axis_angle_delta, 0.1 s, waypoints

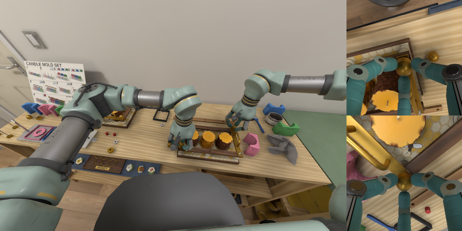R 456 -338 101, 0 0 -100, 99 11 0, 23, tips 0 -19 147, 17 10 146, -17 10 147. L 374 -60 100, 0 0 -100, -7 100 0, 23, tips 0 19 147, 17 -10 147, -17 -10 147. Base. Head -4 45. Camera 107 -8 548, 70 -4 -71, -6 -100 0

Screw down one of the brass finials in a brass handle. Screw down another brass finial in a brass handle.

right position: -0.1 0.0 0.0; rotation: -0.23 -0.33 -0.91 0.2; gripper: 0.5; thumb: 0.0 0.5 0.0; index: -0.4 -0.2 0.0; middle: 0.3 -0.3 0.0
left position: 0.0 0.0 0.0; rotation: -0.39 0.60 -0.70 0.4; gripper: 0.5; thumb: 0.0 -0.6 0.0; index: -0.5 0.3 0.0; middle: 0.3 0.3 0.0
base: 0.0 0.0 0.0
head: 0.7 -0.1
